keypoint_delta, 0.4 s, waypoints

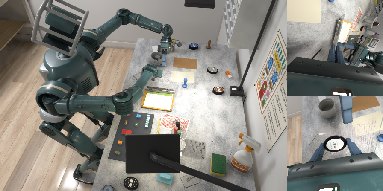R 48 998 1106, 13 71 69, 98 0 -18, 69. L 104 969 1154, -13 70 -70, -14 -71 -69, 3. Base. Camera 1086, -1 73 68, 100 2 0

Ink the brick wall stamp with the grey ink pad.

R537501493507499500494499502 L499500499502502501500496495 B500500500
